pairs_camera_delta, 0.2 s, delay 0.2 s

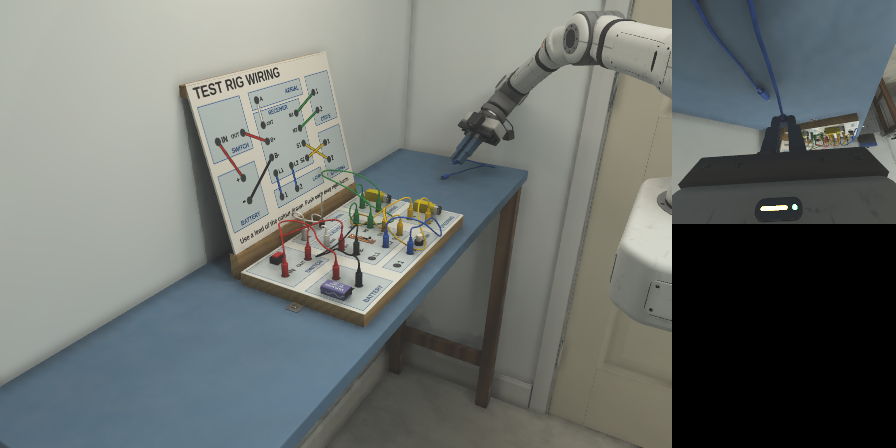R 312 -168 1439, -62 78 -5, 52 37 -77, 10. Base. Camera 1346, 0 -90 -43

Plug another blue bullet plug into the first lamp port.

position x=+11 y=-62 z=-51 rotation rx=+0.9 ry=+0.3 rz=-1.9 grip=-10 | base forward=+0 left=+0 turn_left=+0.0
